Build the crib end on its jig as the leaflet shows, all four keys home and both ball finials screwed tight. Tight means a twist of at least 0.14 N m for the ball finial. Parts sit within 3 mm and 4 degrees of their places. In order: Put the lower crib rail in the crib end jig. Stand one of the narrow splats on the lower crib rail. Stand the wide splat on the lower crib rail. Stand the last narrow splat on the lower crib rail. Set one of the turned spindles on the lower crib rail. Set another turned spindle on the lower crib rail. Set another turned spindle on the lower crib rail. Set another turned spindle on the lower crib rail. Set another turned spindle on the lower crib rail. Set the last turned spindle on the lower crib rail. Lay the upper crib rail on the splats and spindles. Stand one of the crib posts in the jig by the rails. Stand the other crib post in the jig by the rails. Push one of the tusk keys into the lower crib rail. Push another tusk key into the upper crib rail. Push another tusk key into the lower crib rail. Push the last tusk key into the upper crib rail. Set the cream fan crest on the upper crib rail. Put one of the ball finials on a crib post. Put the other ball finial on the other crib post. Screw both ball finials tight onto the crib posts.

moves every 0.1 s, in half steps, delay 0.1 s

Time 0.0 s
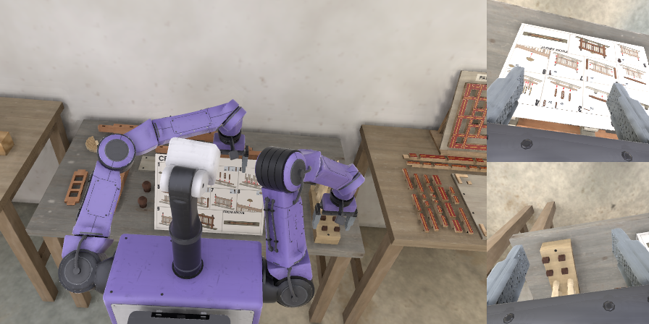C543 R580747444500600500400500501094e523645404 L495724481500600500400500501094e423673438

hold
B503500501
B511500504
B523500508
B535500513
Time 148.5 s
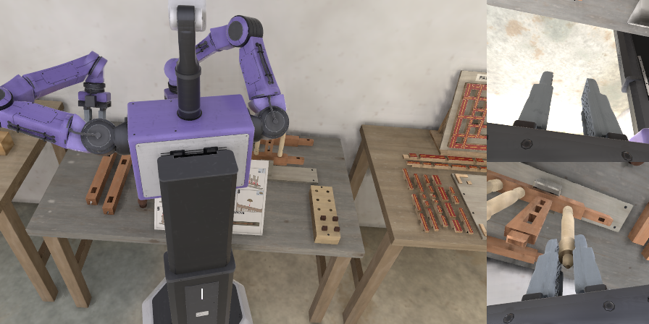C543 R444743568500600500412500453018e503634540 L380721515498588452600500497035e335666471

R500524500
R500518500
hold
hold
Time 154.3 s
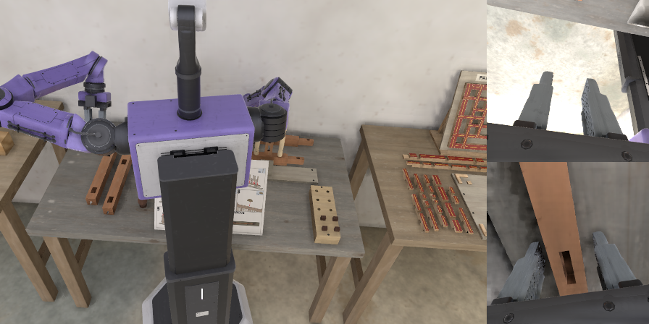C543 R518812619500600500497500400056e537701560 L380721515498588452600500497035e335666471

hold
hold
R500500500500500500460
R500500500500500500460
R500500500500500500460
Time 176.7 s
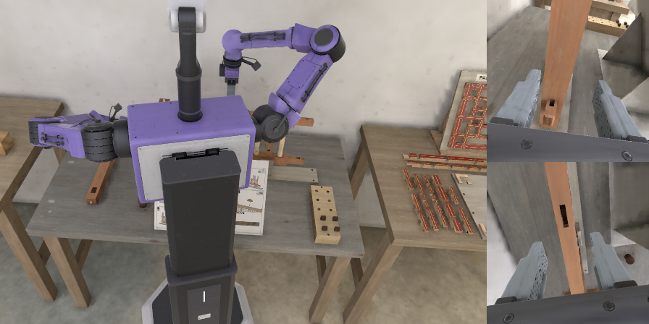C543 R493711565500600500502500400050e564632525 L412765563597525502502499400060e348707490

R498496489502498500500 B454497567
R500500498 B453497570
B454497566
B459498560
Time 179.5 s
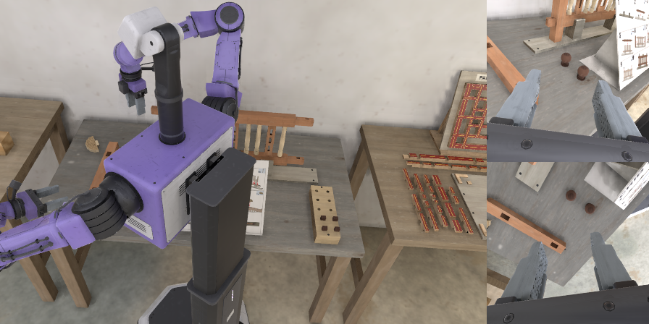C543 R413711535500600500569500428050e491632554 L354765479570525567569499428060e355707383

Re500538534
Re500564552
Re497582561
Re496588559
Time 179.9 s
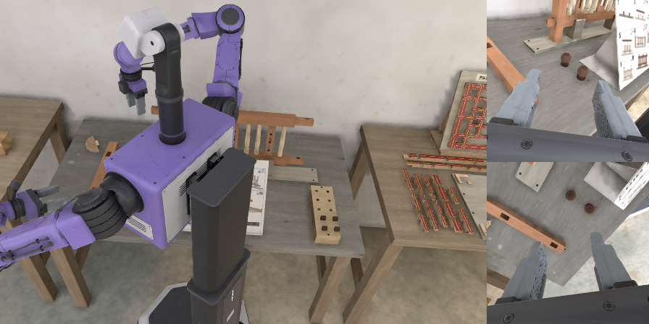C543 R412711535500600501569500428050e491640560 L354765479570525567569499428060e355707383

Re493588553
Re491584545
Re490580538
Re488578532
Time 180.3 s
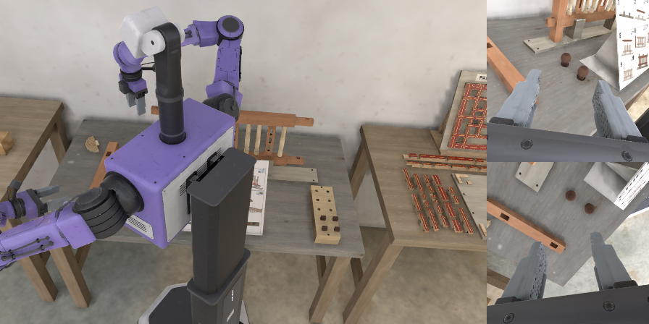C543 R413711535500600500569500428050e490650567 L354765479570525567569499428060e355707383

Re487574527
Re486572523
Re484568519
Re482568516
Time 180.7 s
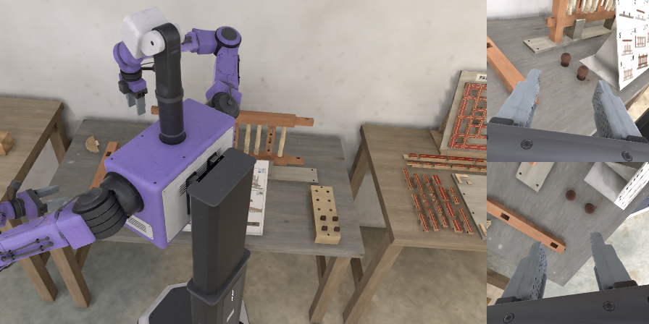C543 R413710535500600500569500428050e488662571 L354765479570525567569499428060e355707383

Re482566513
Re484568512
Re480564507
Re483552504
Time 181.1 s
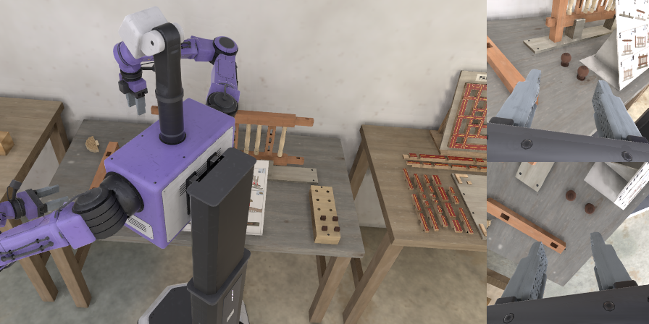C543 R413710535500600500569500428050e485672574 L354765479570525567569499428060e355707383

hold
hold
hold
hold
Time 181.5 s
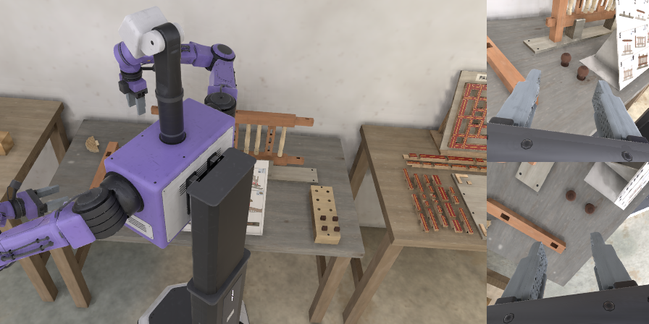C543 R413711535500600500569500428050e483678574 L354765479570525567569499428060e355707383

hold
R483520502501516502518
R461542504505534503500
R431574509508562506500
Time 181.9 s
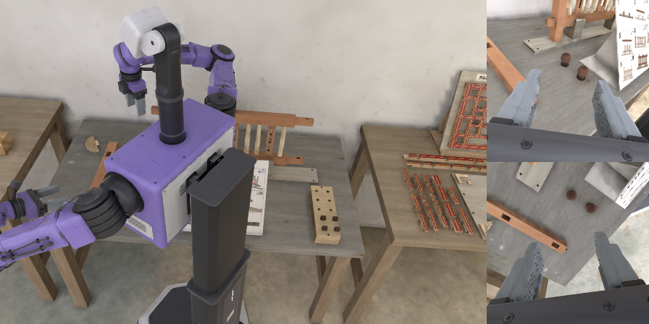C543 R411713535499600501564501423068e482679574 L354765479570525567569499428060e355707383

R405600513511584509500e431536491 Le498500501
R388618514512600511500e417542487
R384628515513608512500e408550479
R384632515515610514500e404550472
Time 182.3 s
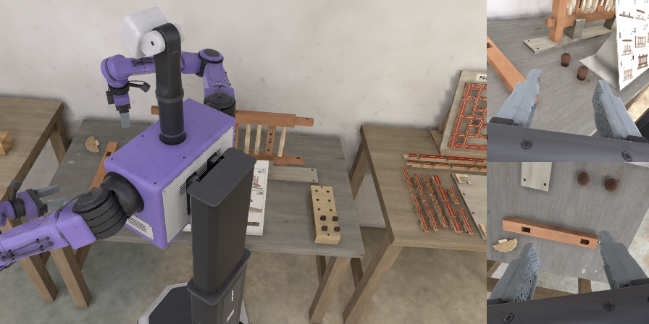C543 R397727537498600507528507404068e474683573 L354765479570525567569499428060e355707383

R384632515515610514500e399546463
R385634514515610514500e396548452
R387634516515612514500e396546444
R390636516515614514500e397550433
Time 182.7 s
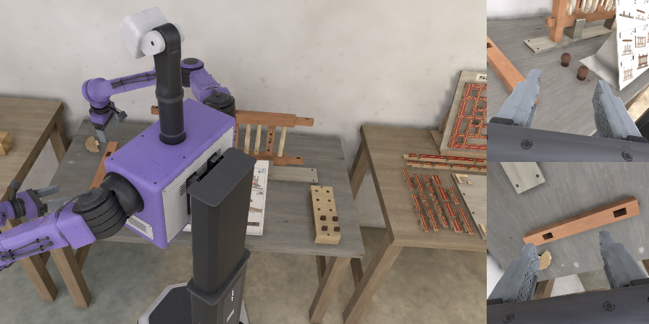C543 R379747540499599516470515406068e458690568 L354765479570525567569499428060e355707383

R397638518514614517500e404552425
R412642520514614519500e417558421
R430646523511614522500e433562423
R459648530509612526500e461564439
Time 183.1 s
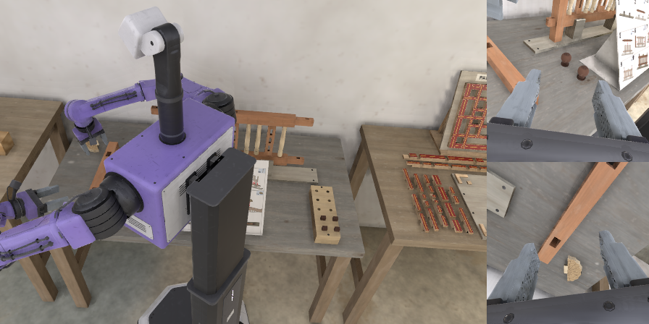C543 R364769542504598522420516442068e442698557 L354765479570525567569499428060e355707383

R486644533508604530500e486562459
R506618532506584529500e507550483
R517588525504560523500e517536498
R514552517503534516500
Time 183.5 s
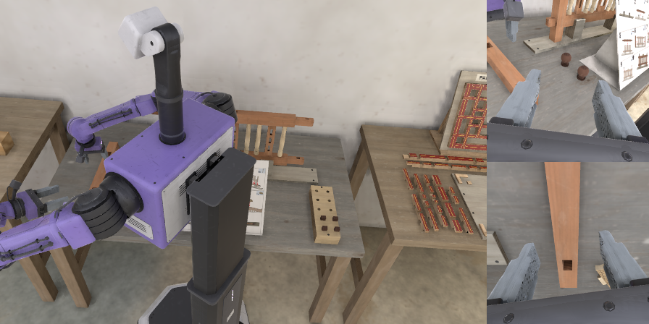C543 R361790547503597524400506492068e437707548 L354765479570525567569499428060e355707383

hold
hold
hold
hold
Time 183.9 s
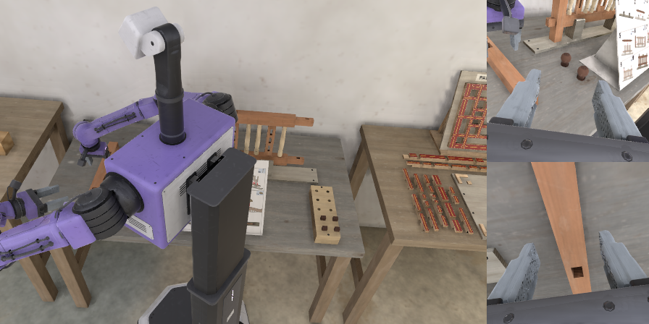C543 R362795548501597524400500502068e439710549 L354765479570525567569499428060e355707383

hold
R500518503
R498536507498500501500
R499560511
R499570517
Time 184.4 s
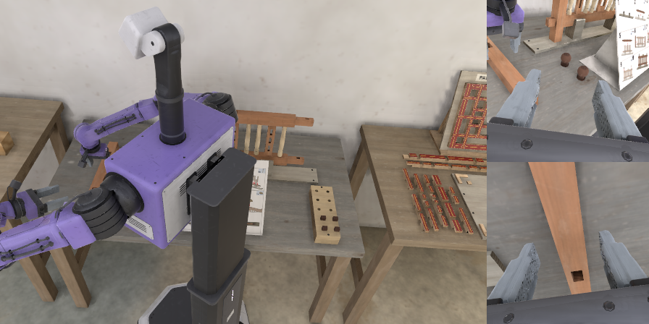C543 R362798549501597524400500502068e438711548 L354765479570525567569499428060e355707383

R500568516
R500556516
R502538509
hold
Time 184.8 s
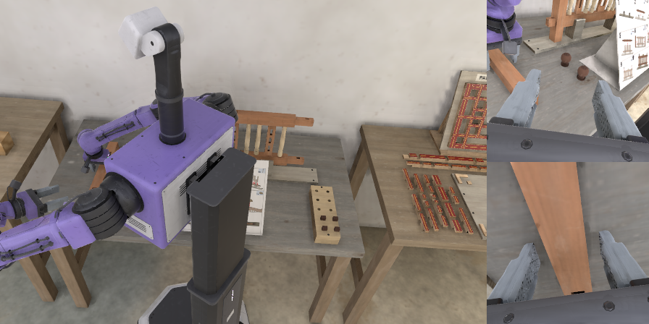C543 R362808551501597524400500502068e436715543 L354765479570525567569499428060e355707383

hold
hold
hold
R500500500500500500460
R500500500500500500460
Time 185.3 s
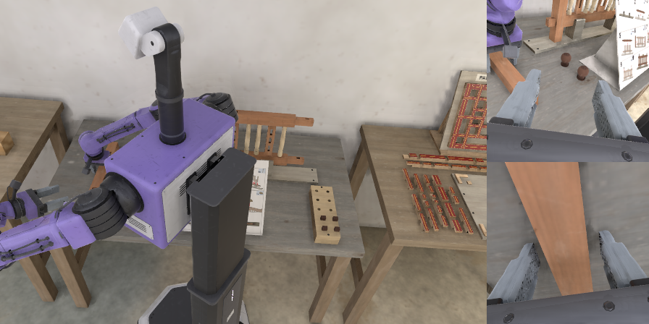C543 R362809552500597524400500502068e436716542 L354765479570525567569499428060e355707383

R500500500500500500460
R501502502500500500490
R500502500500500500490
R500502500500500500490
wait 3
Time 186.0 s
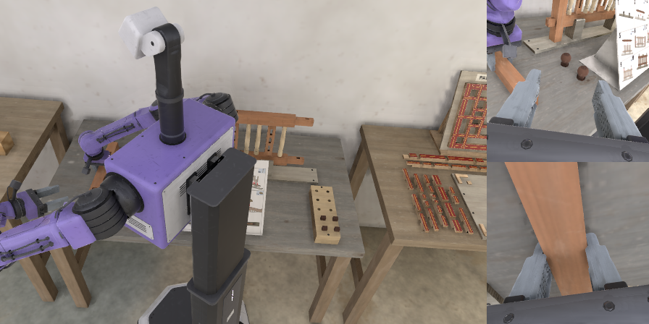C543 R362809552500597524400500502040e436716542 L354765479570525567569499428060e355707383

hold
R501478502e509496513 L507478496
R500454500e514484528 L516452491
R494416500497502497500e513468536 L529412485
R492388494492504494500e506454537 L543380479
R487364490487506490500e498446531 L552356474
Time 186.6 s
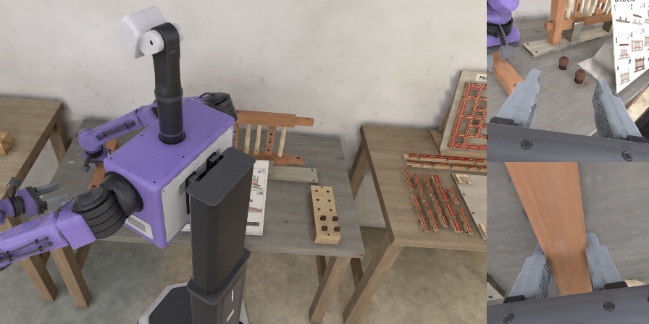C543 R362805552501597523400500502040e437714545 L355759479570525567570499428060e355704379

R484354485481506490500e491442526 L555346471
R484350482477506491500e495440525 L555342471
R486348481475504495500e501438528 L555342471
R493348480475504498500e509440532 L556342473
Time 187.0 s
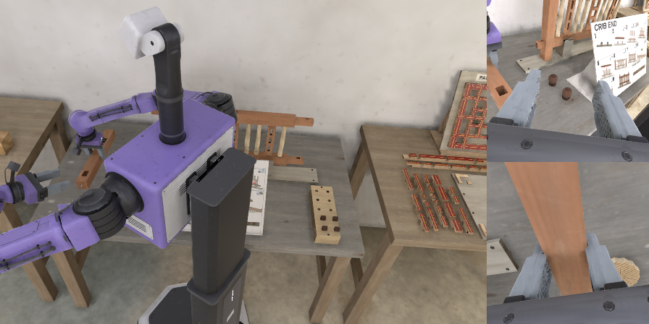C543 R360784550506599515400505505040e437706550 L363737475569525568570499428060e357694366

R499346477473504502500e514442535 L557342472
R506346479471504504500e524442537 L557342472
R510346478468504506500e527444537 L557344472
R513346478470504508500e531444536 L555348471
